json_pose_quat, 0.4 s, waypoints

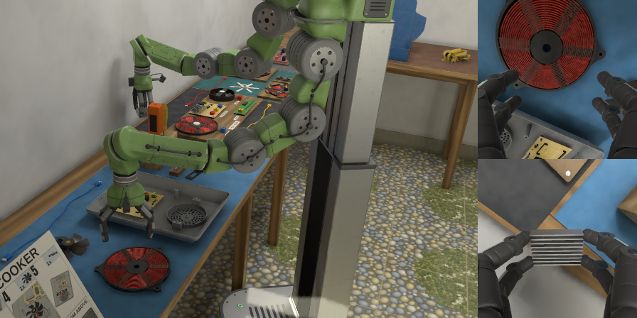R 489 -556 105, 0 0 -100, -21 98 -1, 58, tips 18 -38 147, 18 36 147, -18 36 147, -18 -38 146. L 550 250 95, 0 1 -100, 100 0 0, 94, tips 19 55 147, 18 -54 147, -18 -55 147, -18 55 147. Base. Camera 519 1435 925, -19 -87 -46, -98 18 6
{"right": {"position": [0.489, -0.556, 0.105], "rotation": [0.002, -0.107, 0.994, -0.003], "gripper": 0.058, "thumb": [0.018, -0.038, 0.147], "index": [0.018, 0.036, 0.147], "middle": [-0.018, 0.036, 0.147], "ring": [-0.018, -0.038, 0.146]}, "left": {"position": [0.550, 0.250, 0.095], "rotation": [0.004, -0.708, -0.706, -0.005], "gripper": 0.094, "thumb": [0.019, 0.055, 0.147], "index": [0.018, -0.054, 0.147], "middle": [-0.018, -0.055, 0.147], "ring": [-0.018, 0.055, 0.147]}, "base": [0.000, 0.000, 0.000]}

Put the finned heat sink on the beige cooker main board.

{"right": {"position": [0.489, -0.557, 0.104], "rotation": [0.001, -0.107, 0.994, -0.002], "gripper": 0.044, "thumb": [0.018, -0.020, 0.143], "index": [0.018, 0.011, 0.140], "middle": [-0.018, 0.010, 0.140], "ring": [-0.018, -0.012, 0.140]}, "left": {"position": [0.550, 0.249, 0.096], "middle": [-0.018, -0.054, 0.147]}, "base": [0.000, 0.011, -0.018]}
